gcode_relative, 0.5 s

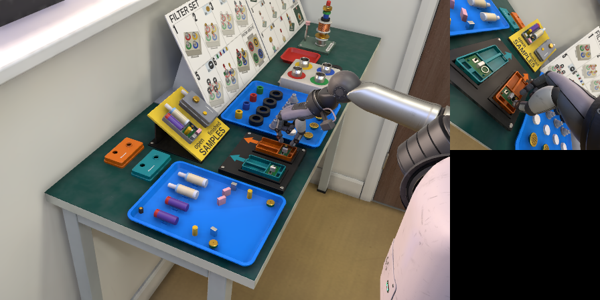R 315 -493 46, 3 -1 -100, 98 -18 3, 8, tips 13 25 104, 13 54 106, 6 37 62, -8 34 56. Base. Camera 259 443 697, 17 -78 -60, -96 -26 6

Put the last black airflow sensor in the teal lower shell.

G91 G1 X41.8 Y47.7 Z16.7 A0.2 B0.0 C-14.3 S8.3
